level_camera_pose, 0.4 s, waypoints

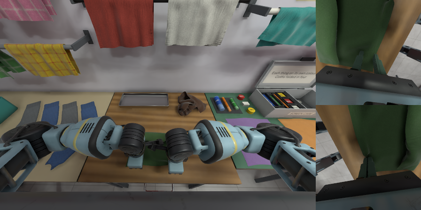R 63 517 124, 2 100 0, 3 0 100, 1. L -78 515 140, -1 100 -1, -2 -1 -100, 28. Base. Head 0 48. Camera 1310, 0 74 67, 100 0 0
R516629281502600500503500600001 L480629285499600499498499400028 B500500500 E500500

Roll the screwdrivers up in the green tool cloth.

R516630281501600500503500600002 L480630285500600499498499400028 E500499
